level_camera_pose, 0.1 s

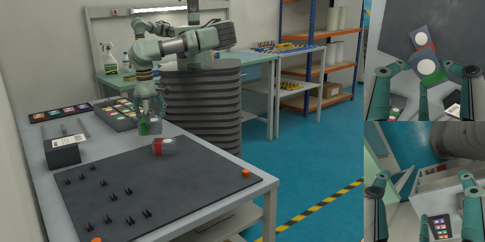R -265 279 1860, 0 100 0, -26 0 -97, 142, tips 0 -82 147, 71 41 147, -71 41 147. L -141 347 995, 1 100 -1, -2 -1 -100, 60, tips 0 43 146, 29 -20 145, -29 -20 145. Base. Camera 478, -3 34 94, 100 8 0
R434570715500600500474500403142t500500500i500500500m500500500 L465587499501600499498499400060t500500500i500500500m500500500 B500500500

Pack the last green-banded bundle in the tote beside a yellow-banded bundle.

L453587513500600500485500401044t500490498i497508499m503507499
